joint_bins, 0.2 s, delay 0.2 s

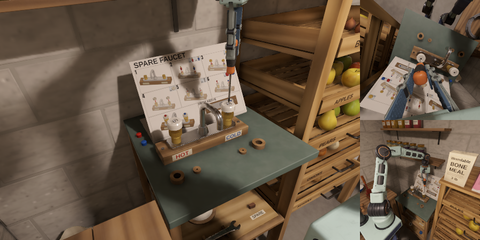R joints -38 31 -59 92 28 72 117, 529 -38 306, 2 -1 -100, -61 79 -2, 31. Torso joints 402. Base. Camera 24 357 474, 78 -32 -54, -43 -90 -8

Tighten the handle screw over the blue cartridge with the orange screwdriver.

139 124 144 125 121 128 45 0 128 128 128 128
